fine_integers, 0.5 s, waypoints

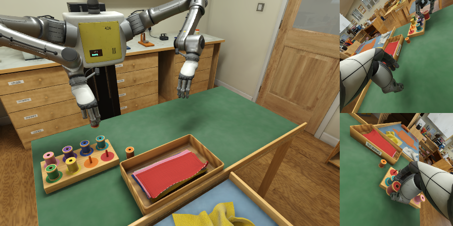R 578 -199 889, -1 0 -100, 100 0 -1, 26, tips 15 28 134, 26 70 136, 7 70 135, -12 46 60. L 628 217 937, 0 0 -100, -64 77 0, 50, tips 13 -18 134, 25 -84 135, 7 -83 135, -11 -84 131. Base. Camera 1289 -303 1360, -69 47 -55, 54 84 4
57781,-19946,88920,-22222,-22170,88,2573,1484,2795,13421,2559,7006,13577,717,6970,13500,-1153,4629,6005,62819,21669,93681,-10714,29509,-2,4974,1320,-1778,13401,2478,-8409,13522,670,-8336,13527,-1125,-8393,13132,0,0,0

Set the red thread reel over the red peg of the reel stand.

70697,-19962,87916,-22255,-22170,5,1095,1583,4503,12939,2343,5755,13184,725,6535,13362,-1156,4634,6002,62822,21691,93651,-10717,29519,-18,4964,1305,-1790,13400,2488,-8422,13516,663,-8392,13528,-1120,-8451,13181,-8,-5,1
